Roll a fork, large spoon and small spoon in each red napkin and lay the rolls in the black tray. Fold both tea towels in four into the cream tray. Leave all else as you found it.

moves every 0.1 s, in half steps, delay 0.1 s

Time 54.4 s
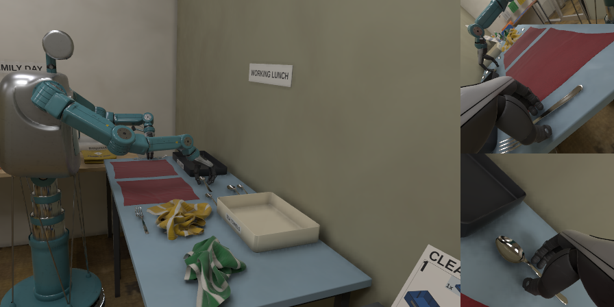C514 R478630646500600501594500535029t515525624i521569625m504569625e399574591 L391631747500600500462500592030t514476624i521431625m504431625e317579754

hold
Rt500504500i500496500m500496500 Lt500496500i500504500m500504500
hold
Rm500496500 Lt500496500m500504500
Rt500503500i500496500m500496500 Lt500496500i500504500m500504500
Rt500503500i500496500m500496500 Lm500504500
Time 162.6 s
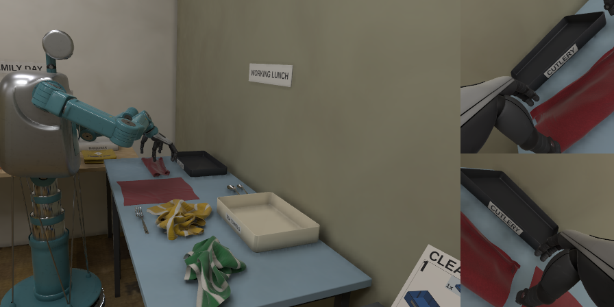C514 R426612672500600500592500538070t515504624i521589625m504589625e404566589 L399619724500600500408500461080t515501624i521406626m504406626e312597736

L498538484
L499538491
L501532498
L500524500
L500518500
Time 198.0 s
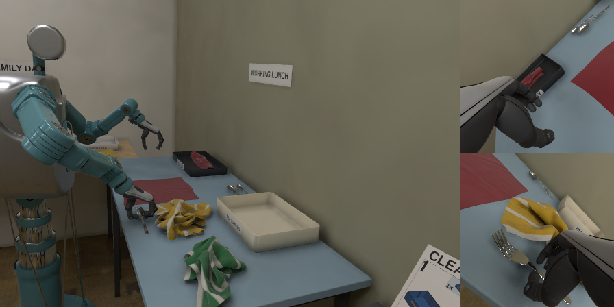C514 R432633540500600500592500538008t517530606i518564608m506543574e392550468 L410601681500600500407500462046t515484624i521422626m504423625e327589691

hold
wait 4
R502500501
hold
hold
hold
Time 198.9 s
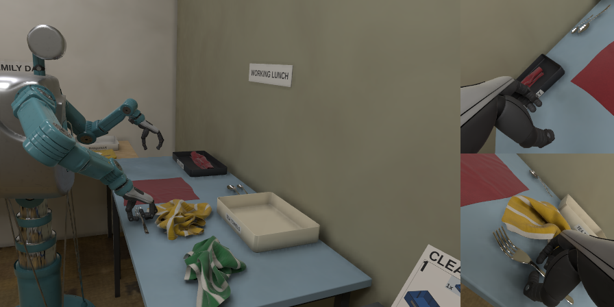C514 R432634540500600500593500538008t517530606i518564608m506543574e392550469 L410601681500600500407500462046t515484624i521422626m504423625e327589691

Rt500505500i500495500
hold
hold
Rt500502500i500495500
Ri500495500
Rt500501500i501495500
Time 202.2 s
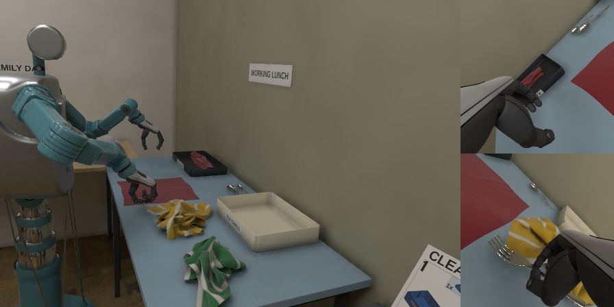C514 R432623556500600500593500538000t518537606i519553607m506544565e403554478 L410601681500600500407500462046t515484624i521422626m504423625e327589691

R508500581
R511500580e545526570
R514500579e542520573
R512500578
R512502578
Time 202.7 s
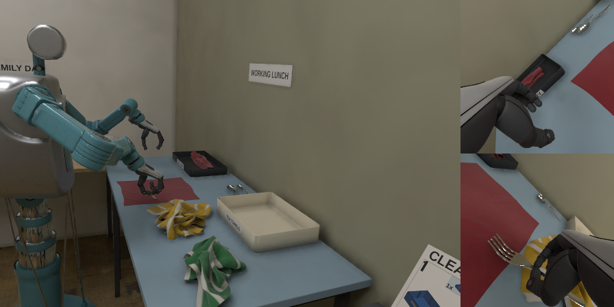C514 R434623575500600500592500538000t518537606i519553607m506544565e412560493 L410601681500600500407500462046t515484624i521422626m504423625e327589691

R514502579
R514502579
R514502579
R511502580e516508578
R509502579e513504576
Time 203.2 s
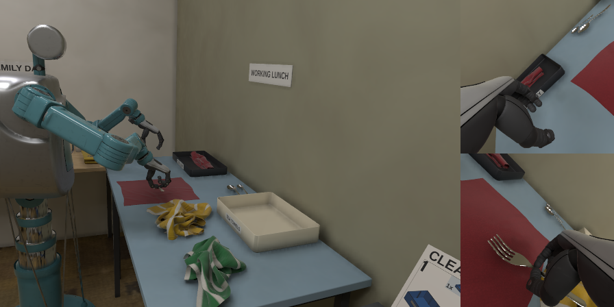C514 R437623596500600500593500538000t518537606i519553607m506544565e418565513 L410601681500600500407500462046t515484624i521422626m504423625e327589691

R507502578
R507504580
R505510579
R502514576
R501522561
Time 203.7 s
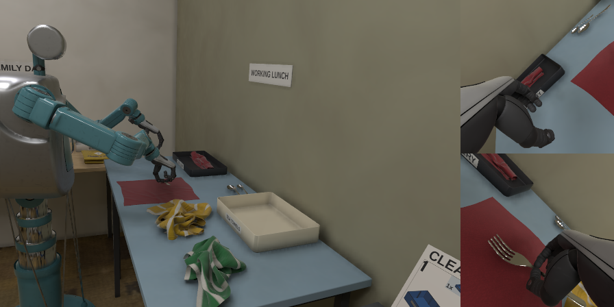C514 R439625619500600499593501538000t518537606i519553607m506544565e419568538 L410601681500600500407500462046t515484624i521422626m504423625e327589691

R502526544
R500528522e493508523
R500526506e494506509
R500516500
hold
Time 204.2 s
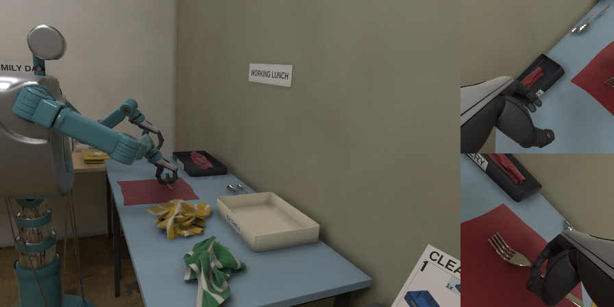C514 R439631627500600500593500538000t518537606i519553607m506544565e417570545 L410601681500600500407500462046t515484624i521422626m504423625e327589691

hold
hold
R500504500
R500506500
R500506500
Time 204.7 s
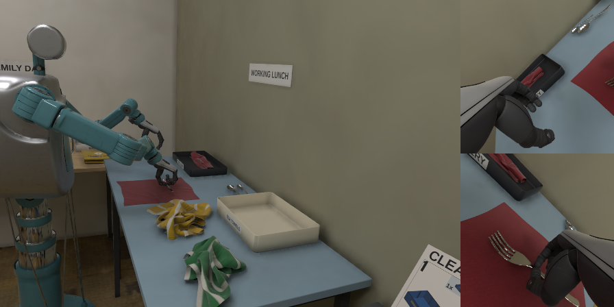C514 R439632627500600500593500538000t517537605i519553607m506544565e416571545 L410601681500600500407500462046t515484624i521422626m504423625e327589691

R500506500
R500504500
hold
hold
Rt500501500i500498499
Rt501500500i500499500
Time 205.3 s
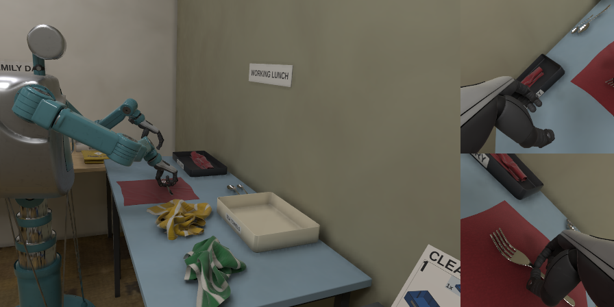C514 R439633627500600500592500538000t517537605i519553608m506544565e416571545 L410601681500600500407500462046t515484624i521422626m504423625e327589691

Rt500499500i500501500
Rt500498500i500502500
Rt500497500i500503500
Rt500497500i500504500
Rt500492502i499509500m500499503
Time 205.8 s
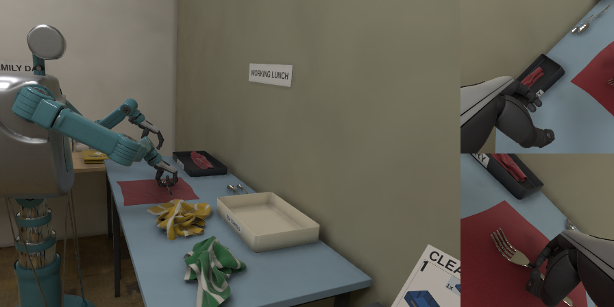C514 R439633627500600500592500538001t517534606i519556608m506544565e416571545 L410601681500600500407500462046t515484624i521422626m504423625e327589691

Rt500495501i499508500m500499505
Ri499506500m500500506
Rm500500505
Rm500500504
hold
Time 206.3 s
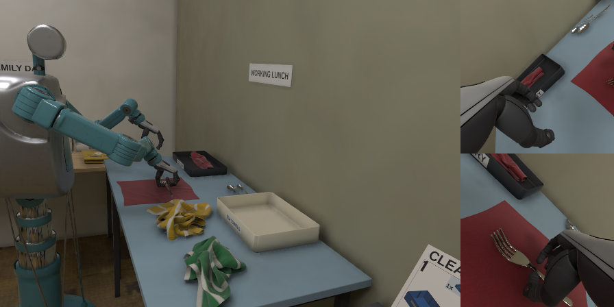C514 R439633627500600500592500538010t517529607i518564608m506544572e416571545 L410601681500600500407500462046t515484624i521422626m504423625e327589691

hold
R500490500
R500480500
R501468498
R501460496
R508450490
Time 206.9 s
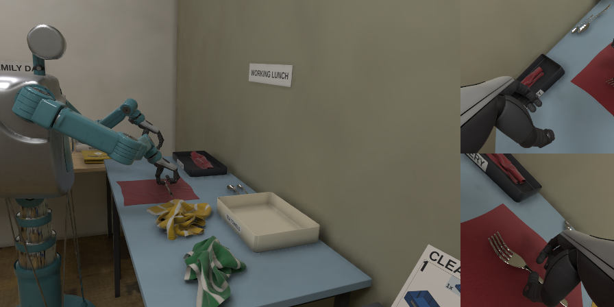C514 R439629627500600500592500538010t517529607i518564608m506543574e417570544 L410601681500600500407500462046t515484624i521422626m504423625e327589691

R519446480
R529454466e519468464
R537466457
R543476453
R545484453
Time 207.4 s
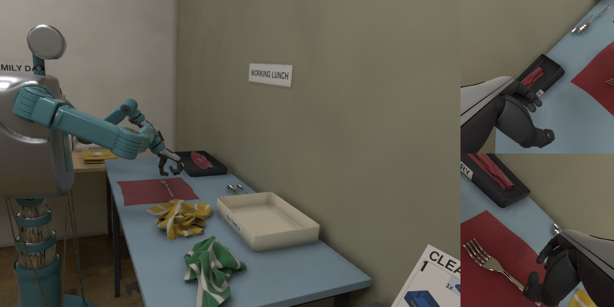C514 R446617619500600500592500538010t517529607i518564608m506543574e421562534 L410601681500600500407500462046t515484624i521422626m504423625e327589691

R539490457
R532494463
R524498473
R518500481
R509500489
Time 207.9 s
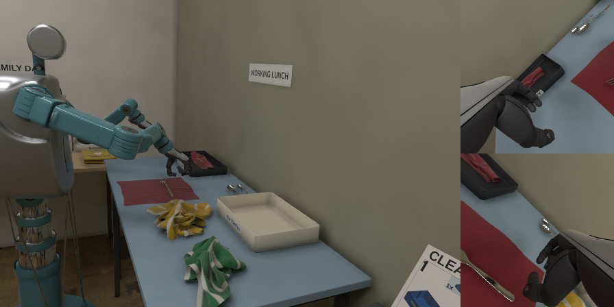C514 R454615610500600500592500538010t517529607i518564608m506543574e422561527 L410601681500600500407500462046t515484624i521422626m504423625e327589691

hold
R500500500
hold
hold
B504502500
B514506501
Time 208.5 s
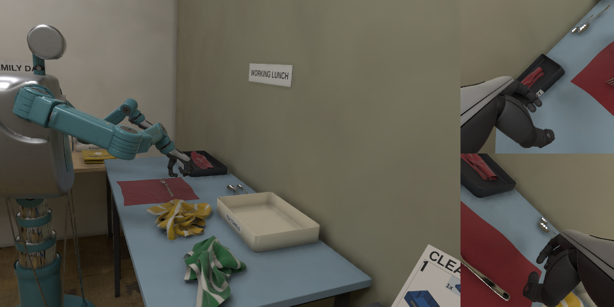C514 R456615608500600500593500538010t517529607i518564608m506543574e422561526 L410601681500600500407500462046t515484624i521422626m504423625e327589691

R501502503 B527511501
B540516502
B548520502
B551522502
B550521502
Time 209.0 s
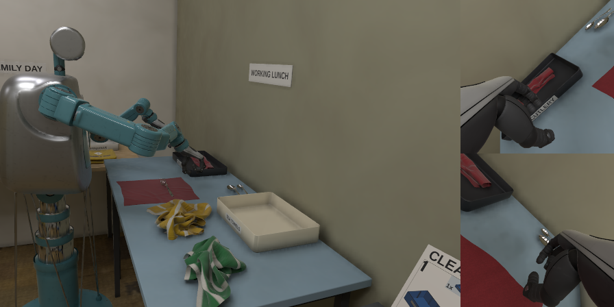C514 R470615624500600500592500539010t517529607i518564608m506543574e435561539 L425601697500600500408500461046t515484624i521422626m504423625e339589703

B544518502
B533514502
B519508501
hold
hold
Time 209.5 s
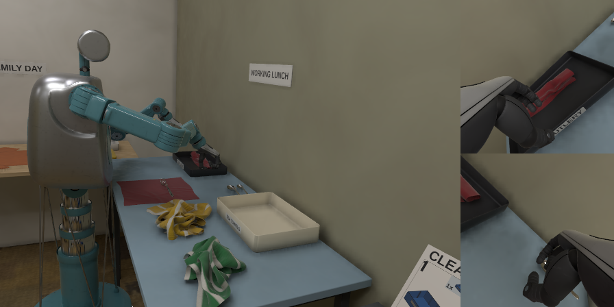C514 R484615640500600500592500539010t517529607i518564608m506543574e452561557 L438601712500600500408500461046t515484624i521422626m504423625e355589720

hold
hold
hold
hold
hold
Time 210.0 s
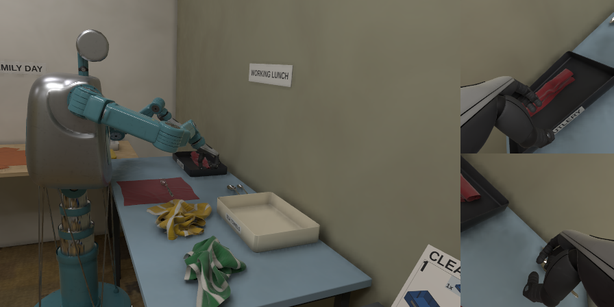C514 R484615639500600500592500539010t517529607i518564608m506543574e451561556 L437601711500600500408500461046t515484624i521422626m504423625e354589720

R507500494t500501500i500499500
R515500489t500503499i500497499m500500499
R524500480t500501500i500499500m500500501
R530502474
R541504469500502500500m500500501
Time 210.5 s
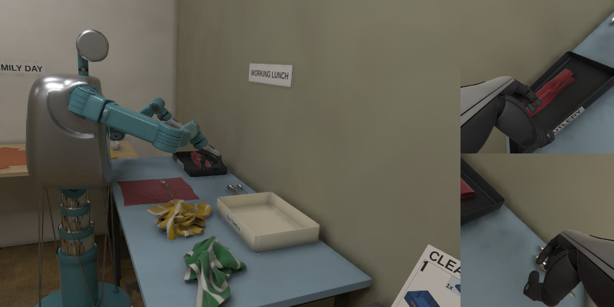C514 R487615636500600500592500539007t518531606i518563607m506543574e451560554 L438601711500600500408500461046t515484624i521422626m504423625e354589720

R549506466
R552508463
R552510463500502500500
R553512466
R554516470
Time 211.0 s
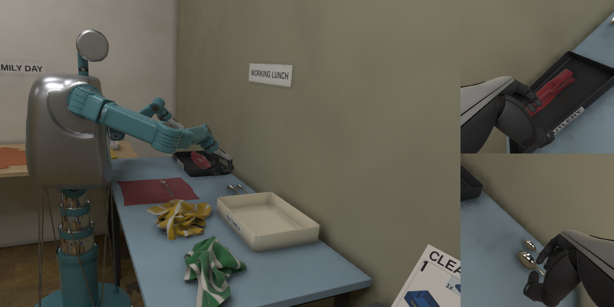C514 R500617627500600500593501538008t517530607i518563608m506543574e451560550 L438601711500600500408500461046t515484624i521422626m504423625e354589720

R554522475501502498500
R552526480e502500512
R542530487
R532530492
R520526493
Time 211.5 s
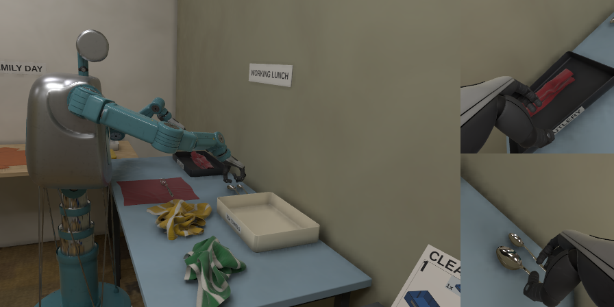C514 R513624621500600500593500537008t517530607i518563608m506543574e451560552 L438601711500600500408500461046t515484624i521422626m504423625e354589720

R514518497
R507510499
hold
R500500500500500500500
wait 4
R498500499
hold
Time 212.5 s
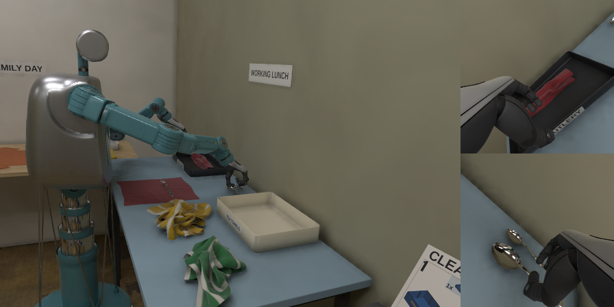C514 R516627621500600500593500537008t517530607i518563608m506543574e451562554 L438601711500600500408500461046t515484624i521422626m504423625e354589720

hold
hold
R500512500
R499522502
R497528501
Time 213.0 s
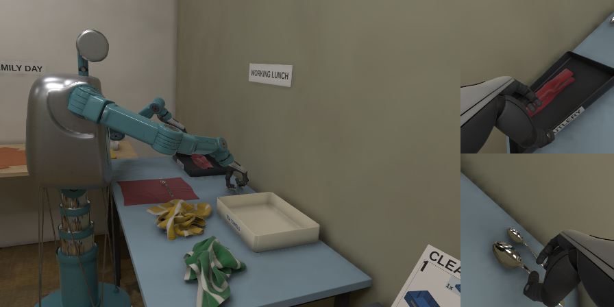C514 R515628621500600500593500537008t517530607i518563608m506543574e451562554 L438601711500600500408500461046t515484624i521422626m504423625e354589720

R500524500
R500516500
hold
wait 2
Rt500505500i500495500
hold
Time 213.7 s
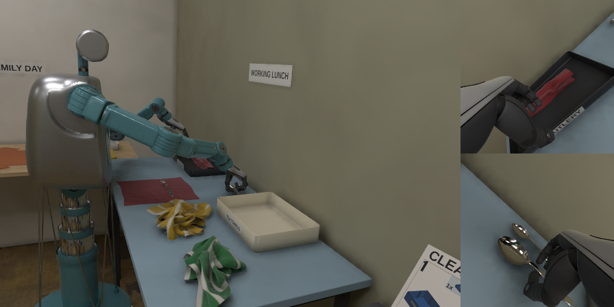C514 R515633621500600500593500537008t517530607i518563608m506543574e450565556 L438601711500600500408500461046t515484624i521422626m504423625e354589720

Ri500495500
Rt500502500i500495500
Ri501495500
Rt500502500i501495500
Rt500502500i501495500
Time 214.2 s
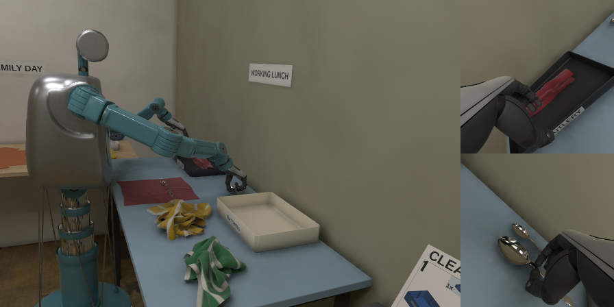C514 R515633621500600500593500537000t517536607i519555608m506543574e450565556 L438601711500600500408500461046t515484624i521422626m504423625e354589720

Rt500503500
Rt500500499i500499499m500500499
Rt500502497i500498497m500500497
Rt501502497
Rt501504498i501496498m500500497
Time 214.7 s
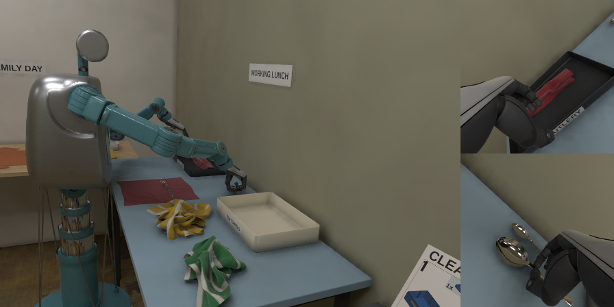C514 R515633621500600500593500537000t517537606i519552607m506543573e450565555 L438601711500600500408500461046t515484624i521422626m504423625e354589720

R500500500m500500497
Ri500497500m500500497
Rm500500497
R500500500m500500497
R500494500
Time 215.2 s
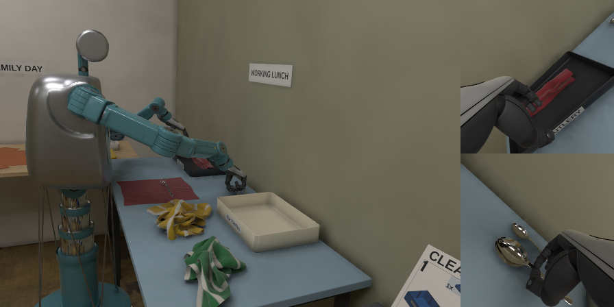C514 R515632621500600500593500537000t518537606i519552608m507543569e450565556 L438601711500600500408500461046t515484624i521422626m504423625e354589720

R500486500m500500497
R500480500
R500480500
R500480500
R500480500
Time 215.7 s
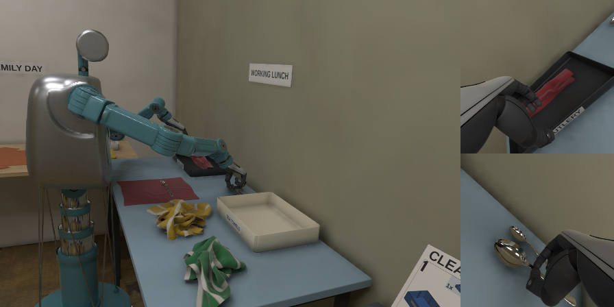C514 R515629621500600500593500537000t518537606i519551608m507544565e450563554 L438601711500600500408500461046t515484624i521422626m504423625e354589720

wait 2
R500500500
hold
Ri501497498m500501500
R496498500
R487492501
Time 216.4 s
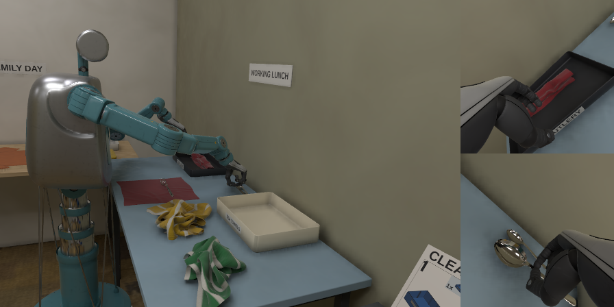C514 R515626621500600500593500537000t518537606i519551608m507544565e451562554 L438601711500600500408500461046t515484624i521422626m504423625e354589720

R473486502
R462480502
R448482505e499490471
R433486505
R423490507
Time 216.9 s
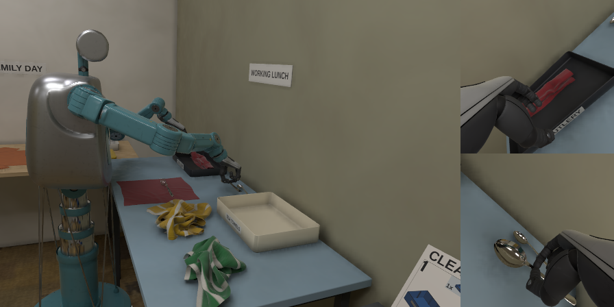C514 R505623622501600500593499537000t518537606i520551608m507544565e450561547 L438601711500600500408500461046t515484624i521422626m504423625e354589720

R421496508
R423498509
R422498511
R422498511
R422498511e496506498
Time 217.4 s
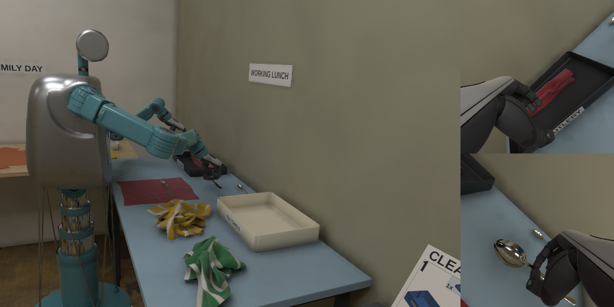C514 R487621624501600500593499537000t518537606i520551608m507544565e448563543 L438601711500600500408500461046t515484624i521422626m504423625e354589720

R422500511e497506501
R422500511e498512506
R422500511e496516509
R423500509e496516514
R421500508
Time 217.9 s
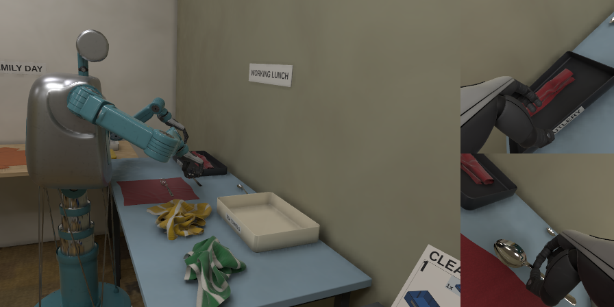C514 R464621626501600500593499537000t518537606i520551608m507544565e447567544 L438601711500600500408500461046t515484624i521422626m504423625e354589720

R421500508
R421502508
R420506506
R432514502
R452524502e490520518
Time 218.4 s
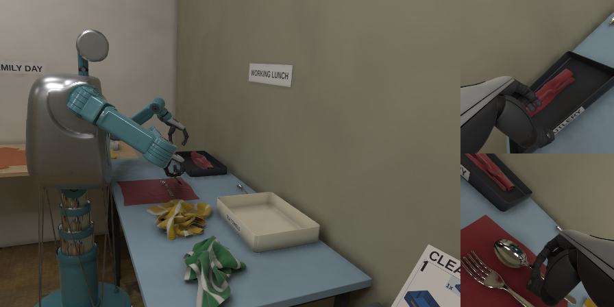C514 R445622628500600500593500537000t518537606i520551608m507544565e445573549 L438601711500600500408500461046t515484624i521422626m504423625e354589720

R471530501
R489528500
R497522501
hold
R500502500
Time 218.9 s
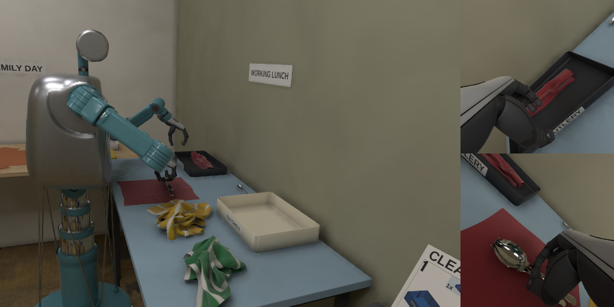C514 R438628628500600500593500537000t518537606i520551608m507544565e443577551 L438601711500600500408500461046t515484624i521422626m504423625e354589720

hold
hold
R500502500
R502504501500502500500
R502506501500504500500
R502506501500506500500
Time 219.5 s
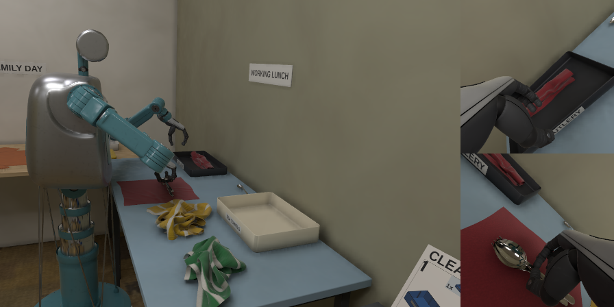C514 R438629628500600500593500536000t518537606i520551608m507544565e443577551 L438601711500600500408500461046t515484624i521422626m504423625e354589720

R500506500500506500500
R500506500
hold
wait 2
Rt500502499i500498499
Rt499500500i500499500
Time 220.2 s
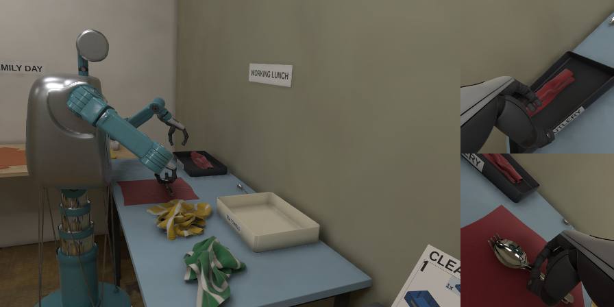C514 R438630628500600500594500533000t518537606i520551608m507544565e442578552 L438601711500600500408500461046t515484624i521422626m504423625e354589720

Rt500499500i500501500
Rt500498500i500502500
Rt500497500i500503500
Rt500497500i500503500
Rt500492502i499511500m500499504
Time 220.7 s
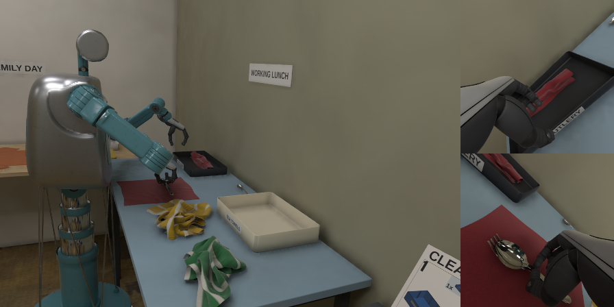C514 R438630628500600500594500533001t517534606i520554608m507544565e442578552 L438601711500600500408500461046t515484624i521422626m504423625e354589720

Rt500494501i498510500m500500506
Rt500497500m500499507
Rm500500505
Rm500500503
Rm500500502
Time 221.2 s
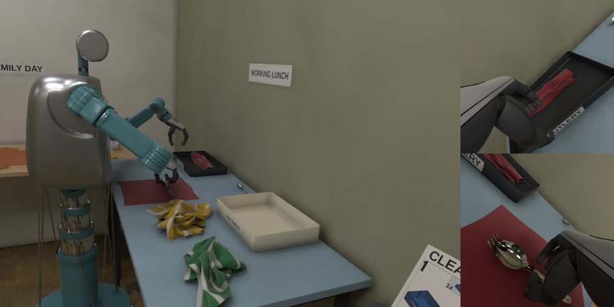C514 R438630628500600500594500533010t517529607i518564608m507543573e442578552 L438601711500600500408500461046t515484624i521422626m504423625e354589720

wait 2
R500488500t500501500i500499500
R500474500t500503499i500497499m500500499
R503460499t500502500i500498500m499500500
R512452496t500501499i500499499
R538456496501500498500t500503499i500497499m500500498e518466488
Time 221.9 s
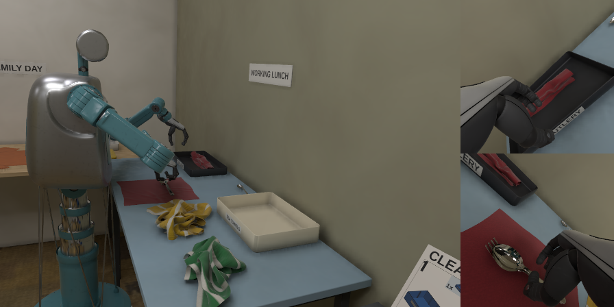C514 R438625628500600500594500533007t517531606i518562607m506543573e443577552 L438601711500600500408500461046t515484624i521422626m504423625e354589720

R566468497t500499500i500499500m500500501e520460478
R583478498501498498500t500501500i500498500m500501500
R588484497501498498500t500500501i500501501m500500502
R588488497501498498500t500501500i500499500m500501500
R588492497501498498500i500501500m500500501
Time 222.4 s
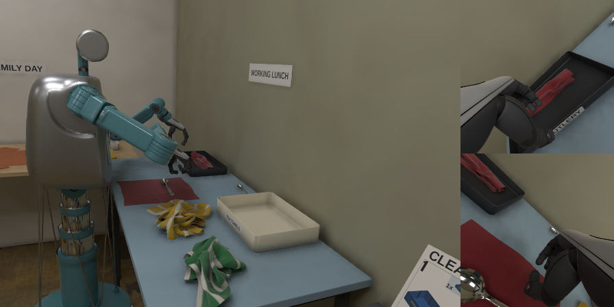C514 R455617627501600501594498534005t517532606i518561607m506543573e447569547 L438601711500600500408500461046t515484624i521422626m504423625e354589720

R588496497502498496500e507476488
R588498497
R588500497
R586504497501500498500
R587506495502500496500
